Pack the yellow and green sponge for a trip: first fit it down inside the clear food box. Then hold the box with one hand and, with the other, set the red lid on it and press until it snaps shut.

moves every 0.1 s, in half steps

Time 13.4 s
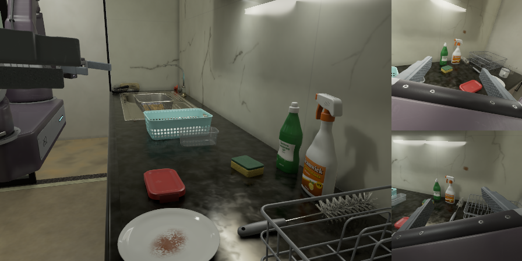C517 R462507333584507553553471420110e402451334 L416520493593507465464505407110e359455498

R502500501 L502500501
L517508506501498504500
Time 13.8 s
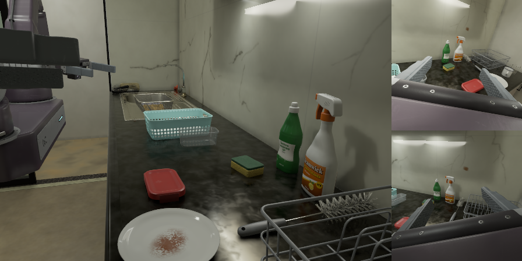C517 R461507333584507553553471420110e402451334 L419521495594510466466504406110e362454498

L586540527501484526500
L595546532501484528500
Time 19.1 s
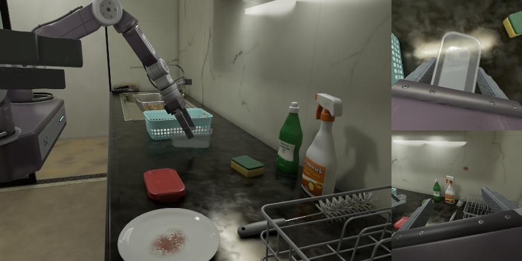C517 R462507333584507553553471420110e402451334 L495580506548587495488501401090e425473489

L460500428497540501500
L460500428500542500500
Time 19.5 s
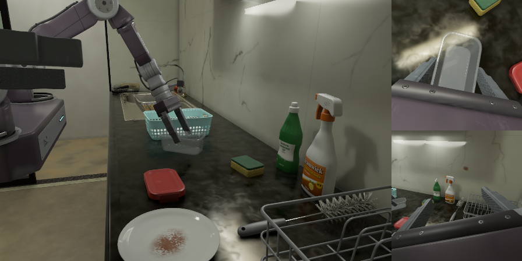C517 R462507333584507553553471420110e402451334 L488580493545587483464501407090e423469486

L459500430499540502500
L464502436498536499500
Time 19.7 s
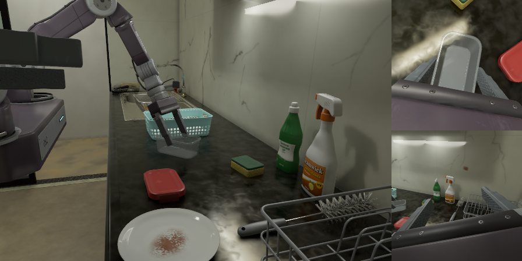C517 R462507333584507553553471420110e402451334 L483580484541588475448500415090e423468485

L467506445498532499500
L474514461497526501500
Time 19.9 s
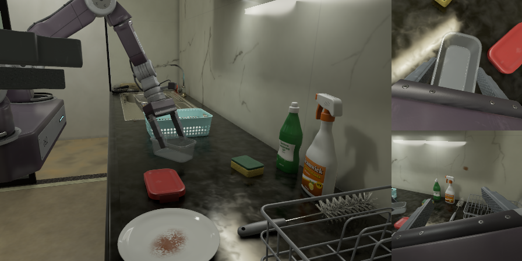C517 R462507333584507553553471420110e402451334 L479581478538587470438500422090e423468483

L484520475499520502500
L492514487500512500500
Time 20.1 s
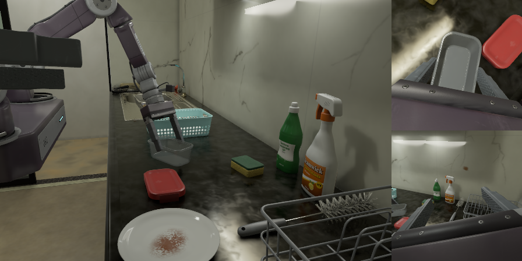C517 R462507333584507553553471420110e402451334 L478582475536587468433500425090e424469483

L497506497500504500520
hold
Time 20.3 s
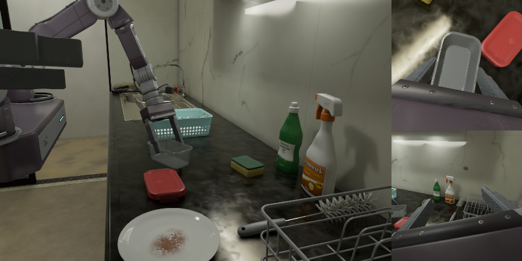C517 R462507333584507553553471420110e402451334 L477584474535588466431500428090e424469483

hold
hold
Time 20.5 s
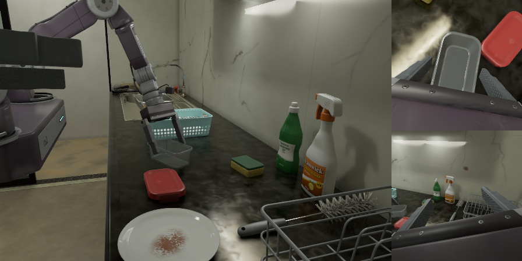C517 R462507333584507553553471420110e402451334 L477584474535588466431500428110e424469484

hold
hold
L499470502
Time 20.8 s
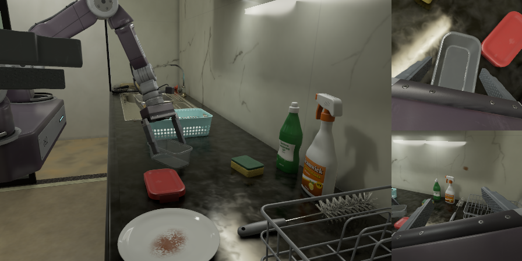C517 R462507333584507553553471420110e402451334 L477584474535588466431500428110e424469484

L503442503501498498500
L529426496506482494500
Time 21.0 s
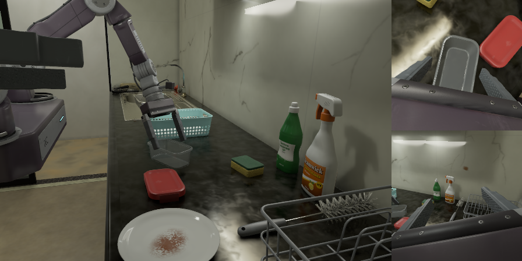C517 R462507333584507553553471420110e402451334 L478578475535587467431500427110e422466482

L560430486511464487500
L588446474512454483500
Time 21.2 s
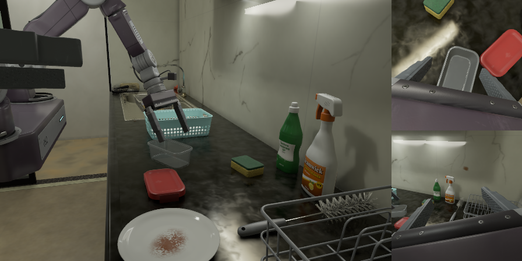C517 R462507333584507553553471420110e402451334 L484571473543587475441506420110e419461477

L601466468510454484500
L610486467507452486500
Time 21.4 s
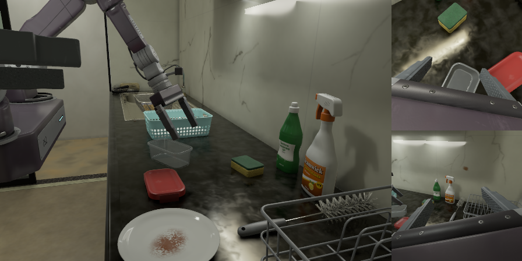C517 R462507333584507553553471420110e402451334 L491568471549586484452511413110e420460470

L610500465503450486500
L608504465499448485500
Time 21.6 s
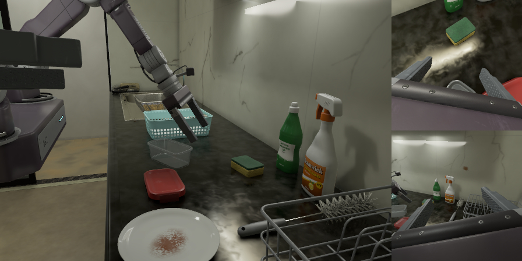C517 R462507333584507553553471420110e402451334 L505567466556583497473515405110e425463464

L609502463498446482500
L609504463495444479500
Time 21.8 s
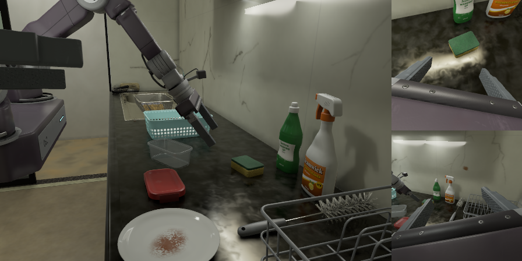C517 R462507333584507553553471420110e402451334 L516568462560580508492515401110e430469458

L604508465489442477500
L587528476486442480500
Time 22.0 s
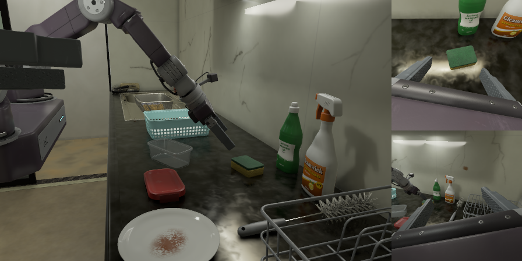C517 R462507333584507553553471420110e402451334 L526569458563576518514512402110e435477452

L564548487485446484500
L537554496487456489500
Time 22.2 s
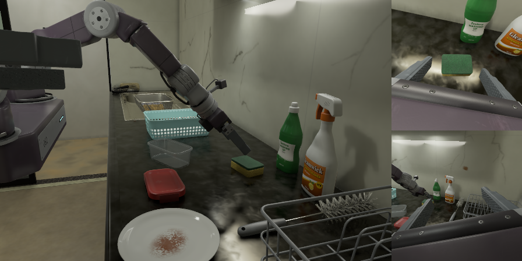C517 R462507333584507553553471420110e402451334 L533574456562574526534505406110e439487448

L518546504492468493500
L504526506495482496500
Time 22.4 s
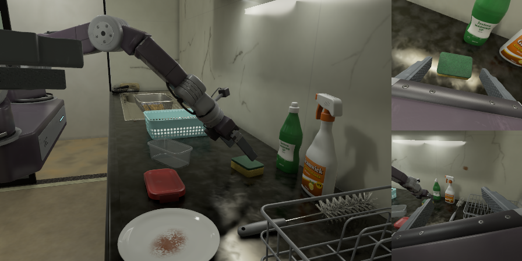C517 R462507333584507553553471420110e402451334 L535579456560573531545501411110e441495445

L499510504
L499500502
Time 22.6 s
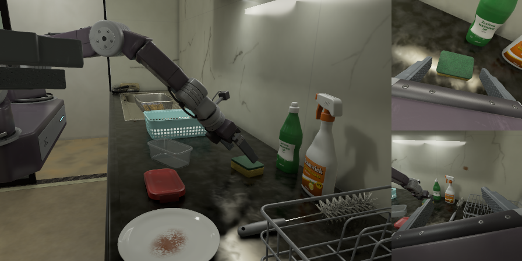C517 R462507333584507553553471420110e402451334 L535580457560573533548500412110e442496445

hold
hold
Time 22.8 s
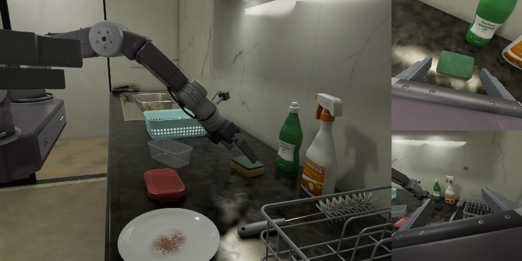C517 R462507333584507553553471420110e402451334 L536580456560573533548500412110e442496445

L508518507
L517538512
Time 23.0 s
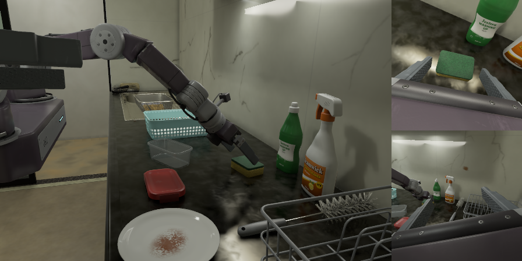C517 R462507333584507553553471420110e402451334 L536582457560573532548500412110e442498445

L522544514
L522540514
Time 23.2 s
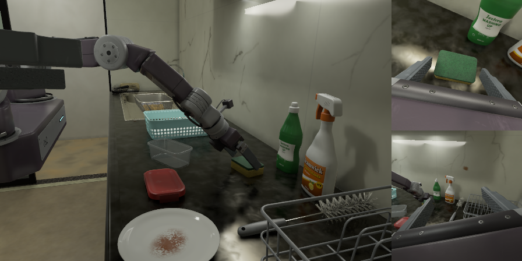C517 R462507333584507553553471420110e402451334 L539588459560573533548500412110e444505446

L519534513
L516526510
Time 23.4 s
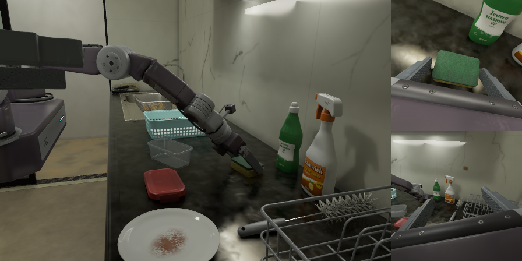C517 R462507333584507553553471420110e402451334 L541591460560573533548500412110e444511447

L509514505
hold
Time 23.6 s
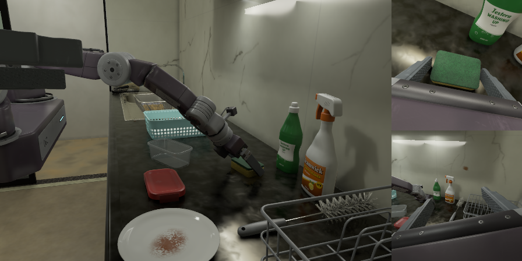C517 R462507333584507553553471420110e402451334 L542593460560573533548500412110e444515447

hold
L499496502500500500465
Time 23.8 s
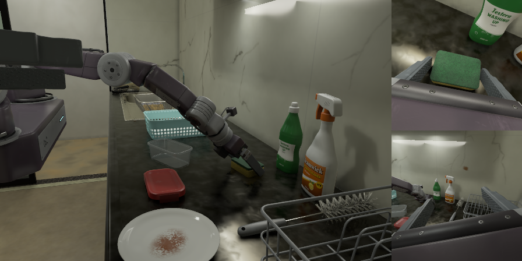C517 R462507333584507553553471420110e402451334 L542593460560573532548500412110e444515447

hold
L497498501
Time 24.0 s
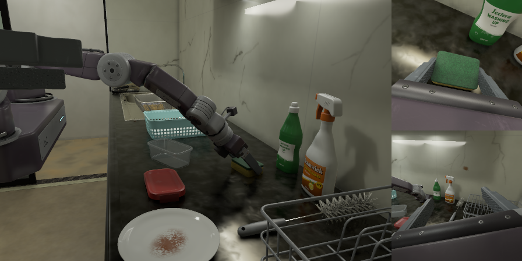C517 R462507333584507553553471420110e402451334 L542592460560573533548500412077e444516447

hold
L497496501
